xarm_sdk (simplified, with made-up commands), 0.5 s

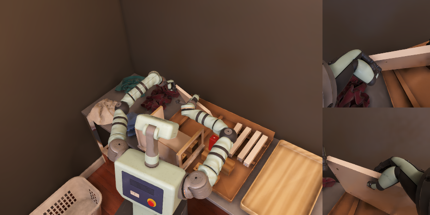R 692 55 249, 55 45 -71, 83 -40 38, 23, tips 13 20 105, 18 55 106, 4 56 105. L 733 203 237, -4 -47 -88, -100 7 1, 0, tips 18 -37 67, 14 -40 104, 5 -37 63. Base. Camera -439 -452 1373, 60 40 -69, 48 -87 -9
right.set_servo_cartesian([691.7, 55.3, 249.0, 151.4, -36.6, 82.0])
right.set_gripper_position(243)
right.move_thumb(13.2, 19.8, 104.6)
right.move_index(17.9, 55.0, 105.5)
right.move_middle(3.6, 55.8, 105.3)
left.set_servo_cartesian([732.7, 203.2, 237.3, 179.4, -28.2, -93.8])
left.set_gripper_position(0)
left.move_thumb(17.8, -37.2, 67.3)
left.move_index(14.5, -39.9, 104.5)
left.move_middle(5.2, -36.6, 63.0)
base.move(0.0, 0.0, 0.0)

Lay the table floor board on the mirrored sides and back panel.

right.set_servo_cartesian([691.6, 55.0, 249.1, 151.4, -36.6, 82.0])
right.set_gripper_position(9)
right.move_thumb(12.5, 22.6, 103.8)
right.move_index(17.9, 49.7, 106.0)
right.move_middle(3.6, 46.4, 105.4)
left.set_servo_cartesian([732.7, 202.3, 237.8, 179.5, -28.0, -94.0])
left.move_thumb(17.8, -37.3, 67.1)
left.move_index(13.8, -39.7, 104.4)
left.move_middle(4.4, -36.4, 62.3)
